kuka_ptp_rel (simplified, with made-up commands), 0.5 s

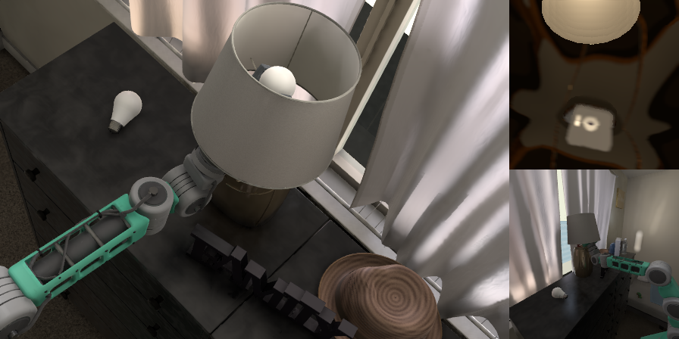R joints 50 20 3 76 7 -65 169, 478 -528 394, 33 -47 82, 90 41 -13, 58. Torso joints 516. Camera -161 -346 1271, 48 -15 -87, -2 -99 16

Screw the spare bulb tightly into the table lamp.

PTP_REL {A1 14.83, A2 9.26, A3 -0.63, A4 -12.41, A5 -51.80, A6 5.62, A7 -9.39}
GRIP(66.1)
